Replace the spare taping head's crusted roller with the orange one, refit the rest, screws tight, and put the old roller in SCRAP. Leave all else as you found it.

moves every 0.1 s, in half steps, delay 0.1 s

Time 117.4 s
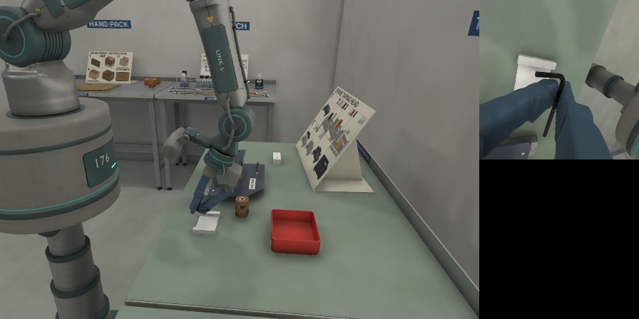C523 R471607424460591503409459508004e466459429

R498538506
R498528503500500500500
R497518501498500499514
R497508501500500500505
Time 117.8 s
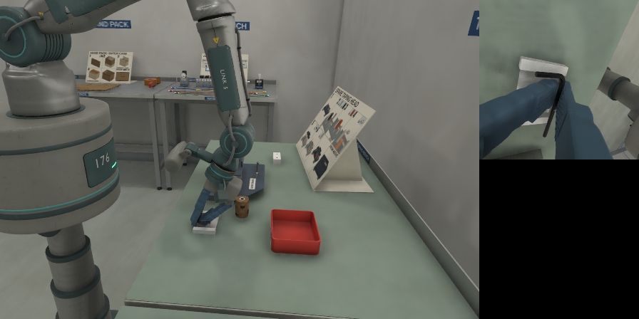C523 R471616425459591504409458508004e470467429

hold
hold
hold
hold
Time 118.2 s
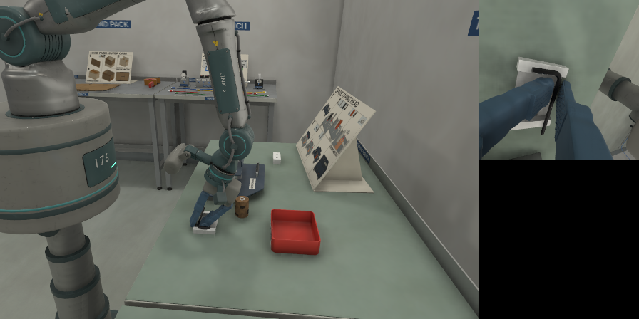C523 R471617425458591504410458508009e470468428

R507486500
R514466500499502497537
R521442504494512494500
R524428511489524488500
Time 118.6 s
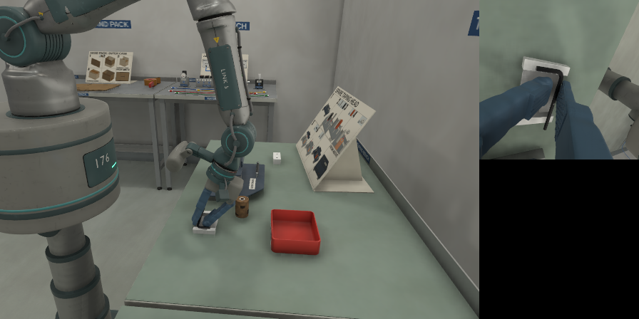C523 R473614425459591504409459509012e469465429

R530426520484538480500
R539434528482548473500
R553456540484552470500
R562480551488554471500
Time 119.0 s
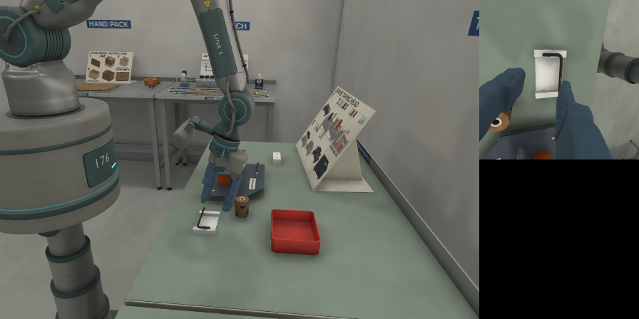C523 R480599429473596502411475537046e461449434

R567494554492552473500
R562496551495546475500
R547496538496534481500
R530498524499524487500
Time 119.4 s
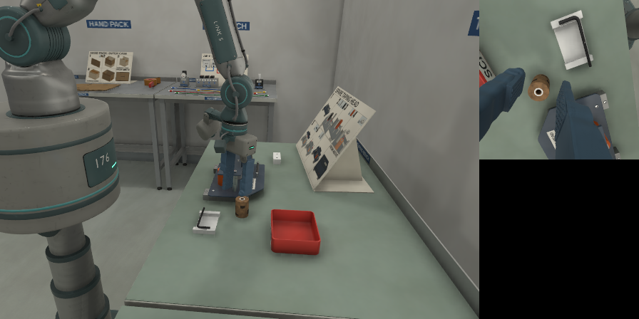C523 R494597439494600500428495569046e460445442

R514498512500512493500
hold
R497498501
hold
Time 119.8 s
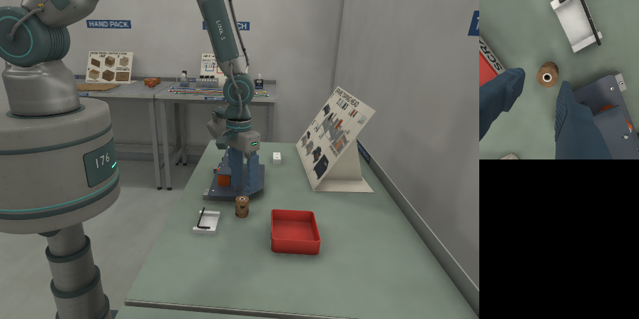C523 R498597443500600500436500577046e460445445

R497502501
R498518499
R497538498501500498500
R497552498
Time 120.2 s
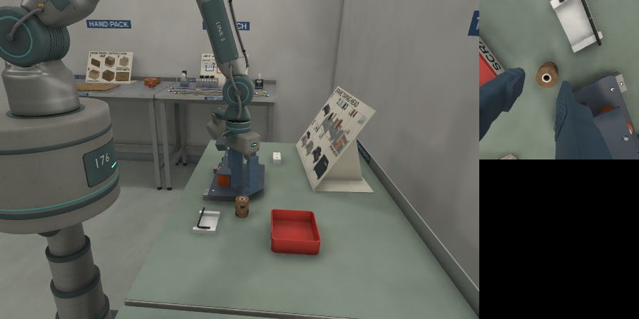C523 R498599443500600500436500577046e461447445

R498554499
R501542498
R501526496
R501510496
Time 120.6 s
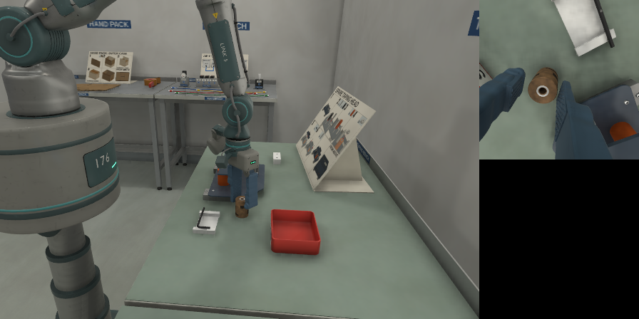C523 R498610443500600500436500577046e466456444

R498502499
hold
R497498501500500500482
hold
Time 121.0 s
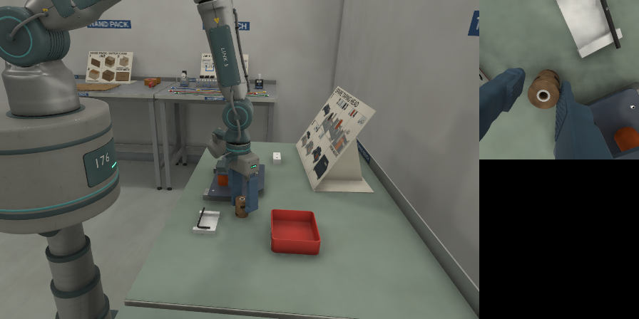C523 R498612442500600500436500577046e467457444

hold
hold
hold
R498498499500500500492
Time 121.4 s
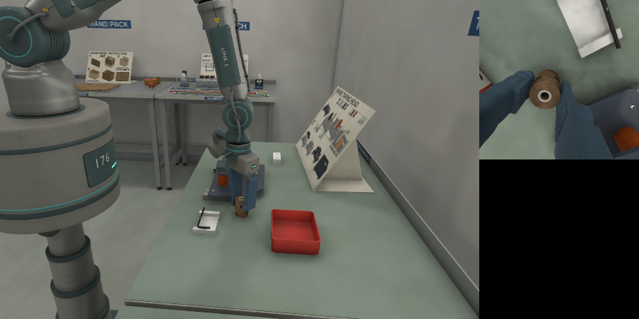C523 R498612442500600500436500577034e467457444

hold
hold
R498474499
R499450497500502500500
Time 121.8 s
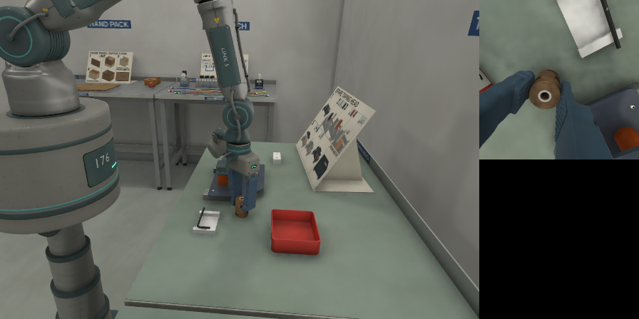C523 R498611442500600500436500577034e467457444

R510430492500516500500
R524426482500532500500
R551446462500544500500
R576476443500550500500
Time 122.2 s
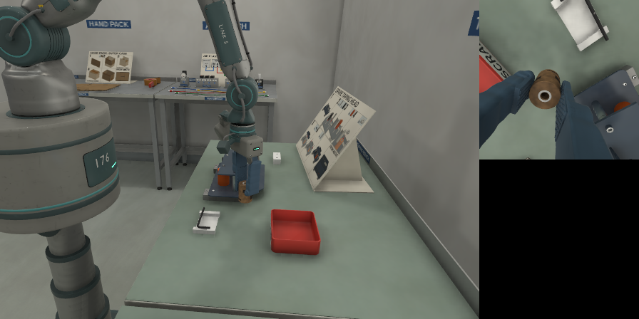C523 R502597439501600500449500586034e461448443

R589494434500554500500
R591496435500552500500
R583496440498548499500
R574496446499544497500
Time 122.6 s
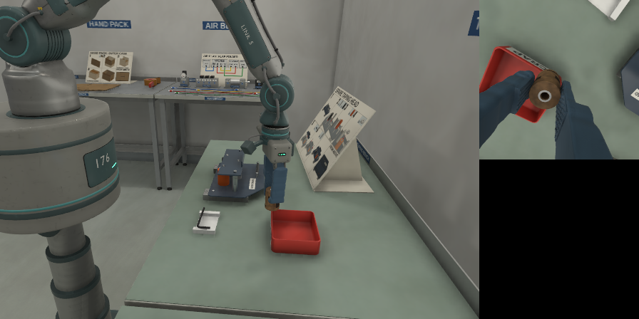C523 R522596426499600501486499599034e464454435

R555498460499534497500
R536498474499522497500
R516498487498510499500
hold
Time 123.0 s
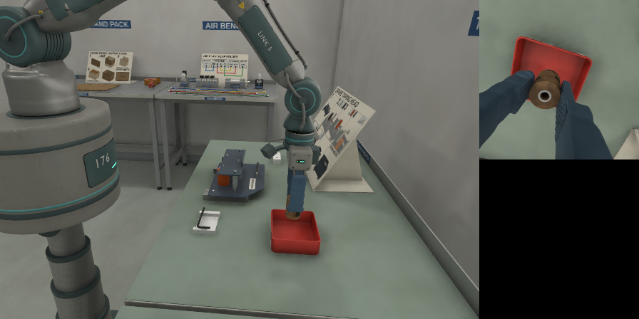C523 R533596418500600501509499600034e468462430

hold
R498496503
hold
hold
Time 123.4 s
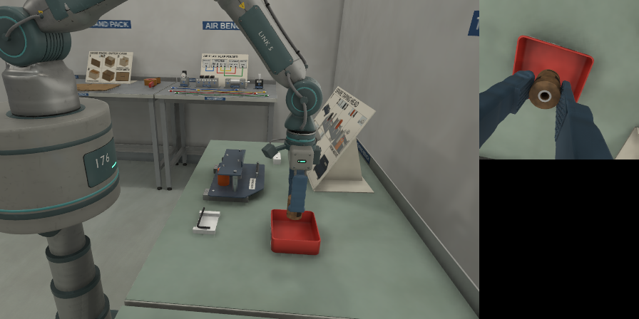C523 R533596418500600500509500600034e468462430

hold
R499496502
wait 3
R499522502
R499548502
R499560502
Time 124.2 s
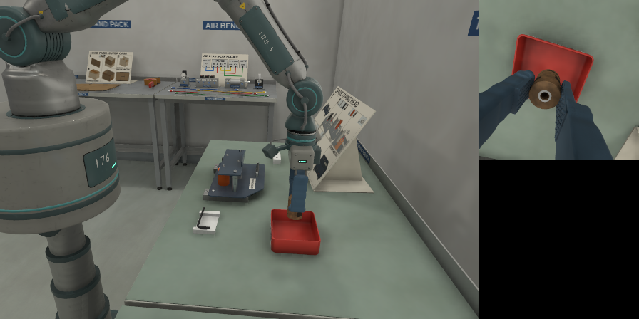C523 R533597418500600500508500600034e469464430

R499554502
R497538501
R497524501499500497514
R497508501499500497512
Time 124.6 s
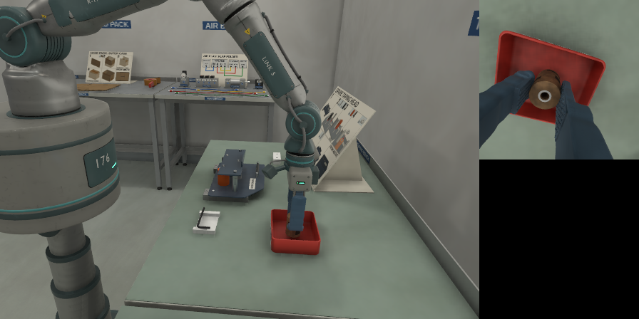C523 R533609418499600500508500600034e472472430

R497500501
hold
hold
hold
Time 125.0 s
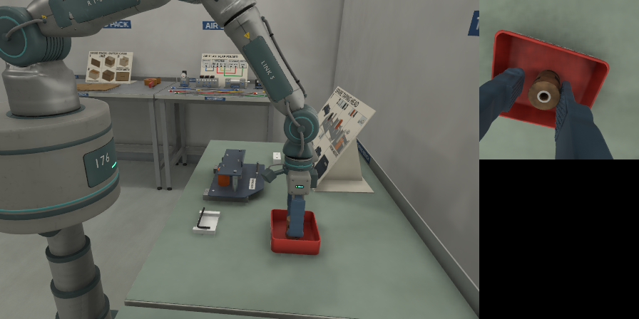C523 R533611418501600500508500600046e472473430

hold
hold
R498476503
R496450507500500500524
R484420506
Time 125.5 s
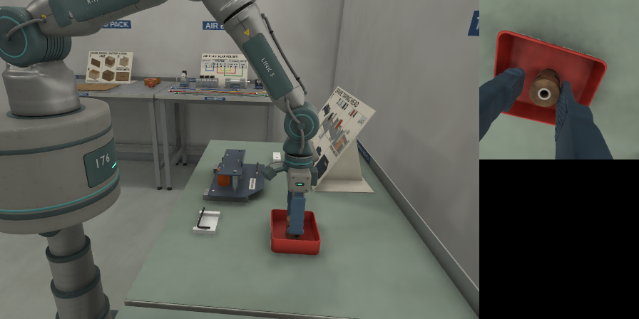C523 R533608418501600500508500600046e472472430

R471404505
R459398504
R452404507
R461426505
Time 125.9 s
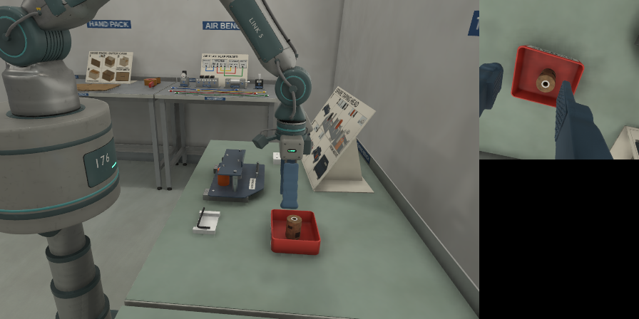C523 R526588419501600500508500600070e464455431

R473452504
R486476500
hold
R497498501
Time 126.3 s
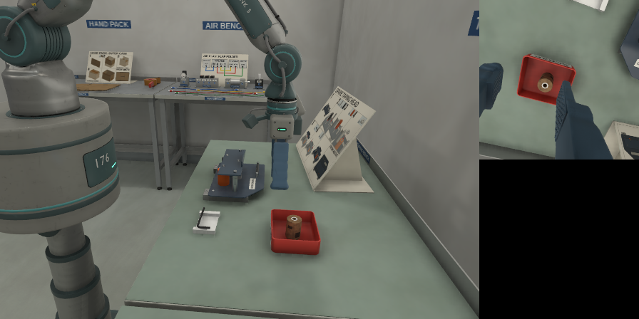C523 R522580420501600500508500600070e458445432

hold
hold
hold
hold
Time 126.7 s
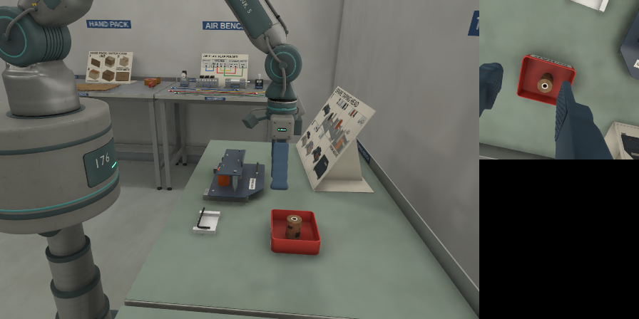C523 R522580420501600500508500600070e458445432

hold
hold
hold
hold
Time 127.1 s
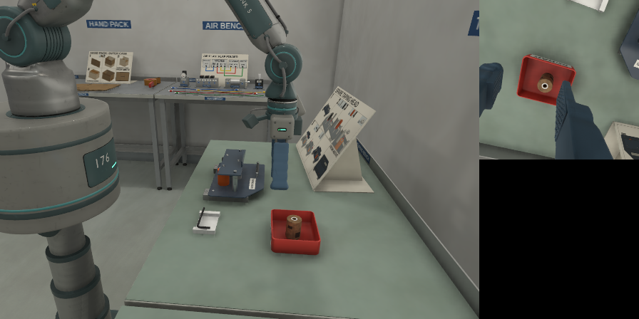C523 R522580420500600500508500600070e458445432

done
